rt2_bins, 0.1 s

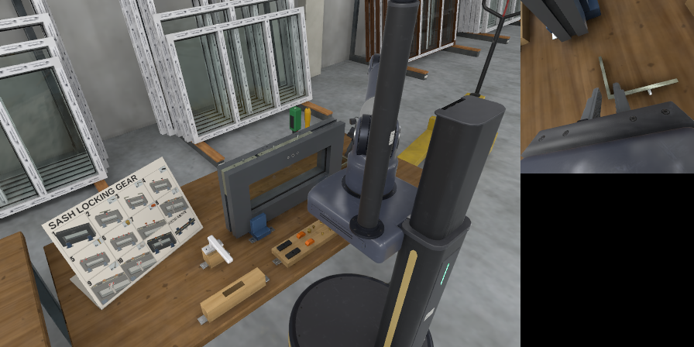R 403 -321 781, 0 62 -78, 100 1 1, 24. Base. Camera -458 743 1629, 68 -45 -57, -58 -81 -6

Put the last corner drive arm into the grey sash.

0 128 131 124 128 128 128 212 128 128 128
